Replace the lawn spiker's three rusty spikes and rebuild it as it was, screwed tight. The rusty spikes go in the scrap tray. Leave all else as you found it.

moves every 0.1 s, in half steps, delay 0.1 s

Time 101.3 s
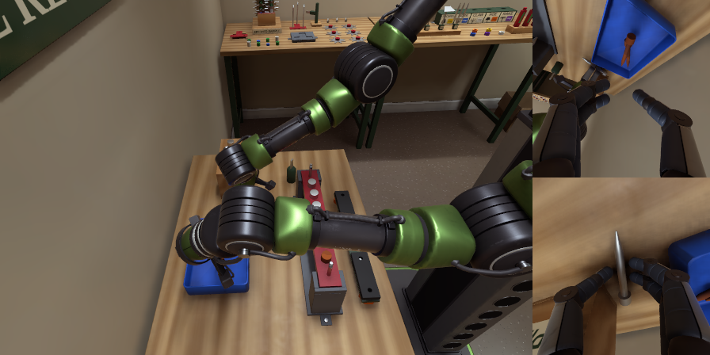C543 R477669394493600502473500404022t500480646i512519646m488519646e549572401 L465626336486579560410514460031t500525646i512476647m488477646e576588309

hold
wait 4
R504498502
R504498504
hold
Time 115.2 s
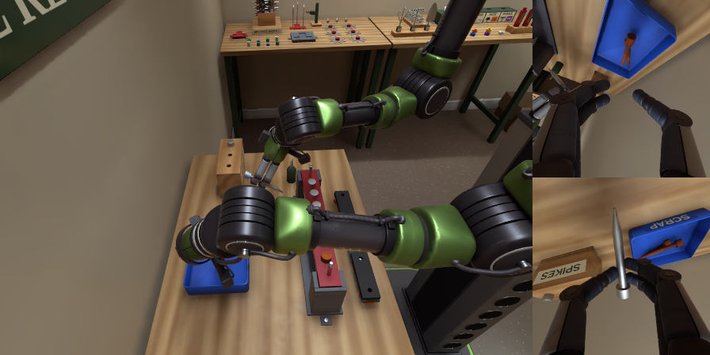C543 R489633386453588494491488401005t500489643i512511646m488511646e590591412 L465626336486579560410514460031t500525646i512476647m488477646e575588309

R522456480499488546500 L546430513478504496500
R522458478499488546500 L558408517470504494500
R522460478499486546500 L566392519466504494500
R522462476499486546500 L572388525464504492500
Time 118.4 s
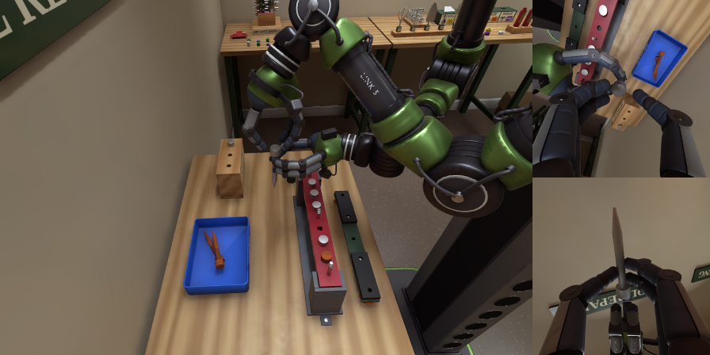C543 R501605368405504470530500405005t500489644i512511646m488511646e616591433 L499592367500600500407500463031t500525646i512476647m488477646e574584332

hold
hold
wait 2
Lt500494500i500506500m500504501
hold
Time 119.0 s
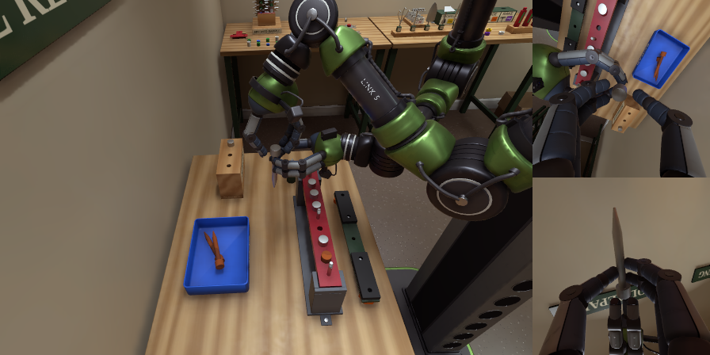C543 R501605368405504470530500405005t500489644i512511646m488511646e616591433 L499594367500600500407500463031t500525646i512476647m488477646e575585332

Lt500494500i500506500m500505500
Lt500494500i500506500m500506500
Lt500496499i500503499m500504499
Lt500486494i500511496m500511496
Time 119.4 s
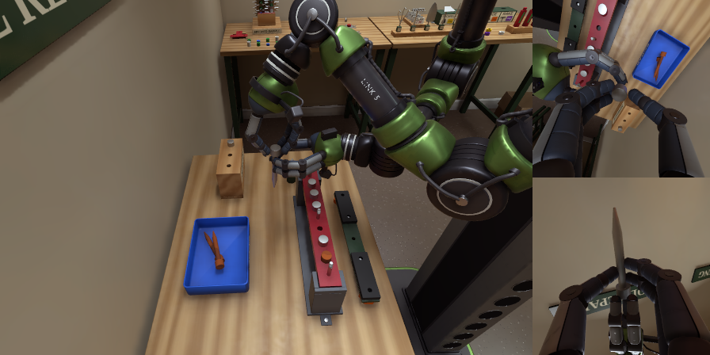C543 R501605368405504470530500405005t500489644i512511646m488511646e616591433 L499594367500600500407500463018t500518646i512483647m488482647e575585331

Lt500484493i500512495m500513495
Lt500489496i500508497m500510497
Lt500489495i500509497m500511496
hold
Lt500488495
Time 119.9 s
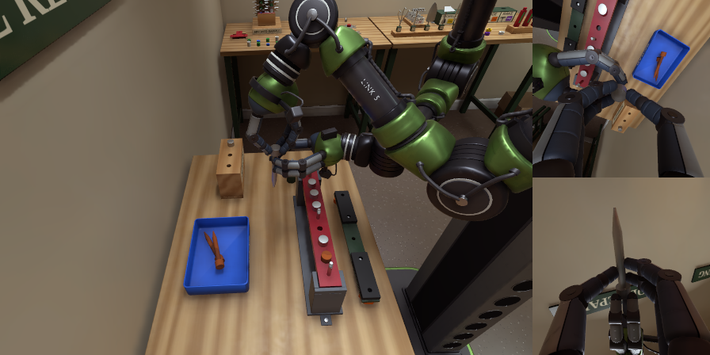C543 R501605368405504470530500405005t500489644i512511646m488511646e616591433 L499594367500600500407500463012t500514644i512486646m488484646e575585331

Lm500512496
Li500510497
hold
Lt500487495
hold
L502496500
Lt500488495i500509496
hold
Lt500490496i500508497m500510496
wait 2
Lt500495498i500504498m500505498
L502498498500502500500t500499500i500501500m500500501
L502498500t500501500i500499500m500499500
L502500500500500500500t500501500i500499500m500499500
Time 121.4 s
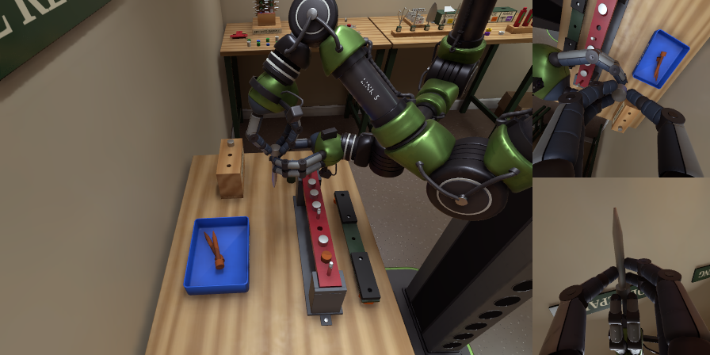C543 R501605368405504470530500405005t500489644i512511646m488511646e616591433 L499594367500600500407500464013t500515645i512486646m488484647e575585332

L502500502500498500500
hold
hold
L504500500t500500499
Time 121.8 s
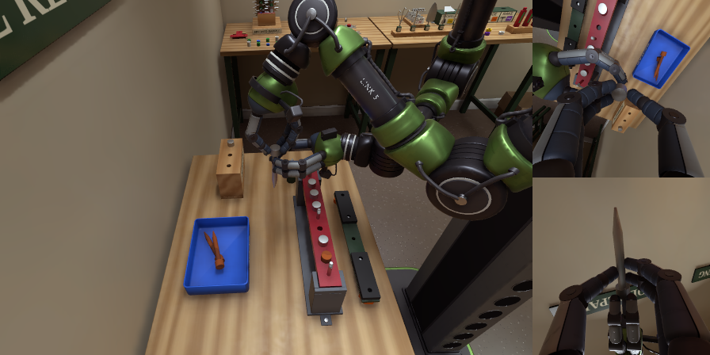C543 R501605368405504470530500405005t500489644i512511646m488511646e616591433 L499594368500600500407500463016t500516645i512485646m488483647e575585332

hold
hold
Rt500524488i500474486m500475486
Lt500499500
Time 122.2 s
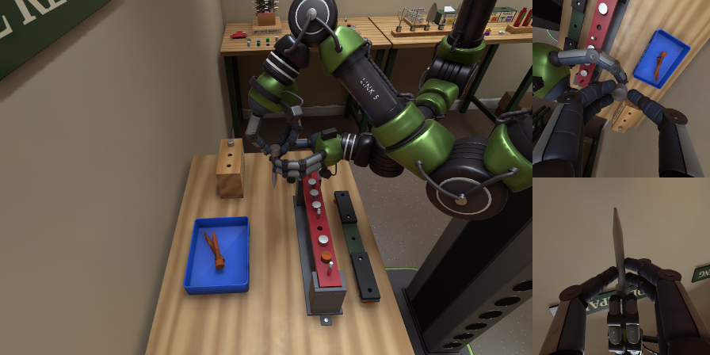C543 R501605368405504470530500405005t500489644i512511646m488511646e616591433 L499594368500600500407500463016t500517644i512485646m488483647e575585332

Li500500499
Lt500498500i500503499m500504499
L502500500500502500500t500490496i500509497m500510496
Lt500487495i500511497m500512496
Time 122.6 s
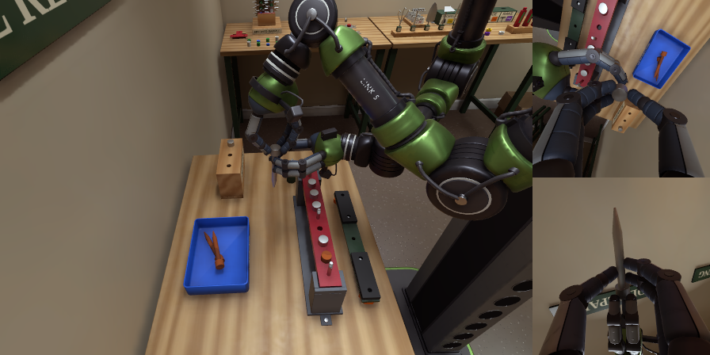C543 R501605368405504470530500405005t500488644i512511646m488510645e616591433 L499594368500600500407500463016t500517644i512485646m488483647e575585332

L502498498500500500500t500485493i500513495m500512495
L502498498t500482491i500514494m500514494
Lt500481491i500515494m500515494
Li500516494m500516494
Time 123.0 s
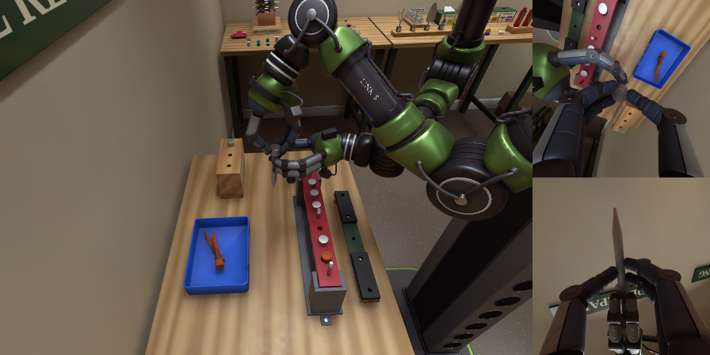C543 R501605368405504470530500405005t500488644i512511646m488510645e616591433 L499594368500600500407500463011t500514643i512487645m488486646e575585332

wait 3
R502498500500498502500t500513494i500487494m500487494
Rt500499500i500499500m500499500 Lt500483492i500515494m500515494
Rt500499500i500501500m500501500
R504500498500500500500t500498500i500503500m500503500
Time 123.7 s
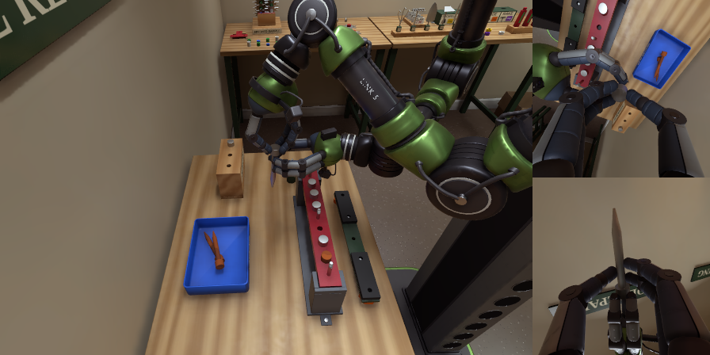C543 R501605368405504469531500405008t500486644i512511646m488511646e616591433 L499594368500600500407500463011t500514643i512487646m488486646e575585332

Rt500497500i500504500m500503500
R506498500t500492500i500509500m500509500
R522498506t500490500i500510500m500510500
R542496512t500493501
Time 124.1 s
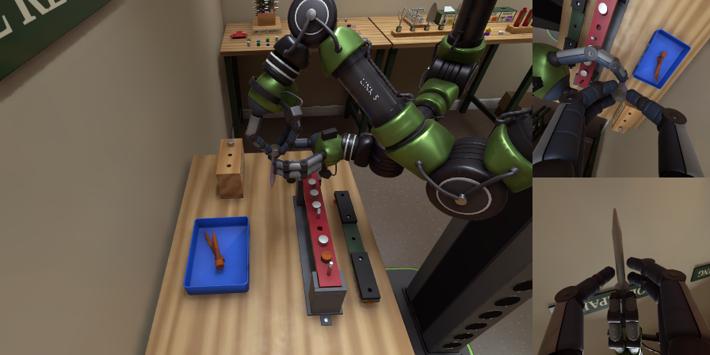C543 R501605369405504469531500405020t500481645i512518646m488517646e616591433 L499595368500600500407500463011t500514643i512487646m488486646e575585332

R556496523502500498500 Lt500484493i500514494m500514494
R558494533504498496500
R537492548512494488500t500499500
R513492562518488480500
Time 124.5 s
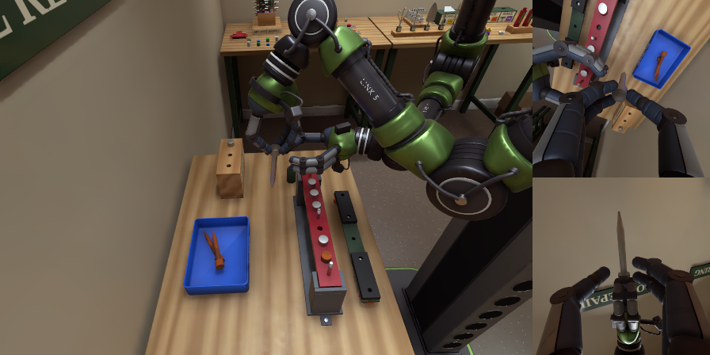C543 R509605372405505469531501405031t500476645i512523646m488523646e620589440 L499594368500600500407500463011t500514643i512487646m488486646e575585332

R493490572524486472500
R485488578526484470500
R481488578528482470500
R479490578528482470500
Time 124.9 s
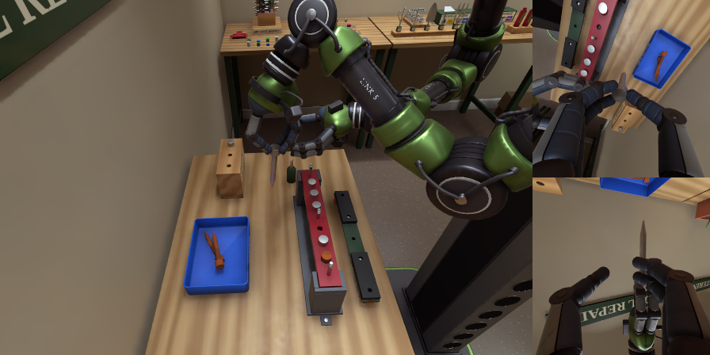C543 R509604386411526463541508409031t500475645i512524646m488523646e632585443 L499595368500600500407500463011t500514643i512487646m488486646e575585332

R475494574528482470500
R471496572528482470500
R465502568528482470500
R461508564530482470500 L504500496
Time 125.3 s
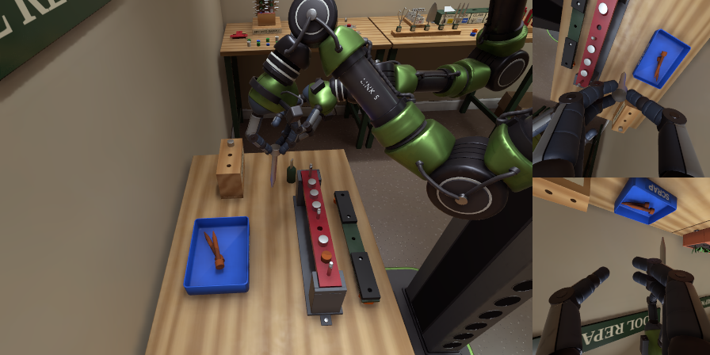C543 R504604399422549460553514416031t500475645i512524646m488523646e640585432 L499594368500600500407500463011t500514643i512487646m488486646e575585332

R455516559530480470500 L514506488500502500500
R451520555530480468500 L528514478500506500500
R449524553528480468500 L548526463500510500500
R447526549528482468500 L563534451500512500500
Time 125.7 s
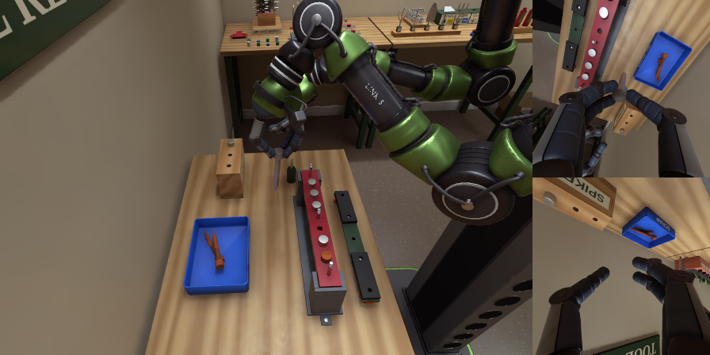C543 R496607410438568462565517426031t500475645i512524646m488523646e629589421 L502596366500600500406500465011t500514643i512487646m488486646e577586330

R445528547530482468500 L575542441500514500500
R443528547530482468500 L581546439500516500500
R443530547530482468500 L579548449500514500500
R441530549528482468500 L570546463500514500500
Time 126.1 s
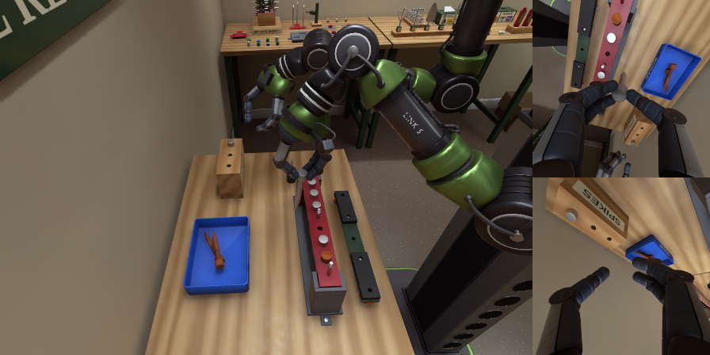C543 R486613419456585469576516436031t500475645i512524646m488523646e609592420 L514604356500600500404500473011t500514643i512487646m488486646e591591320

R441530549528482468500 L554538479500510500500
R441530549528482468500 L540528488500508500500
R441530549530482470500 L524516496
R443530547528482470500
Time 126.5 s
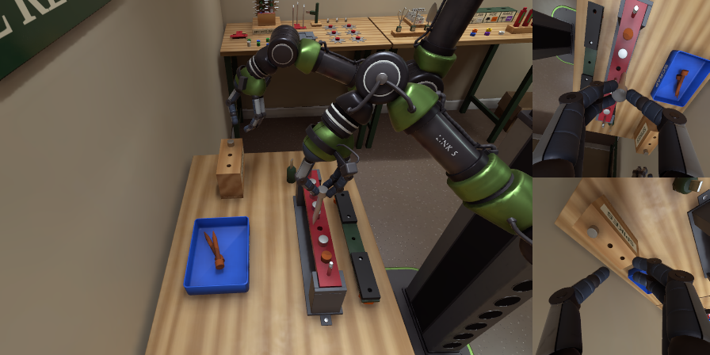C543 R476619428477595481585510448031t500475645i512524646m488523646e589591421 L523610352500600500402500479011t500514643i512487646m488486646e603592311

R445528545528484472500
R452526541524484474500
R462520532520488480500
R474512522514492486500
